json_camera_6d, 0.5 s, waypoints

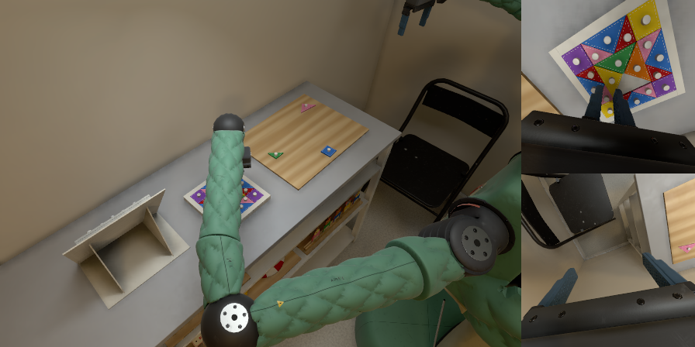R 552 -535 1276, 1 66 75, -81 44 -38, 110. L -85 18 1105, 0 66 75, -100 6 -5, 19. Camera 912, -1 -66 -75
{"right": {"position": [0.552, -0.535, 1.276], "rotation": [0.582, 0.606, -0.542, -0.813, 0.441, -0.380], "gripper": 0.110}, "left": {"position": [-0.085, 0.018, 1.105], "rotation": [0.076, 0.749, -0.658, -0.997, 0.059, -0.048], "gripper": 0.019}}

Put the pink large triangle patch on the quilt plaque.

{"right": {"position": [0.552, -0.535, 1.276], "rotation": [0.582, 0.607, -0.541, -0.813, 0.440, -0.381], "gripper": 0.110}, "left": {"position": [-0.013, -0.072, 1.183], "rotation": [0.558, 0.619, -0.553, -0.830, 0.422, -0.364], "gripper": 0.023}}
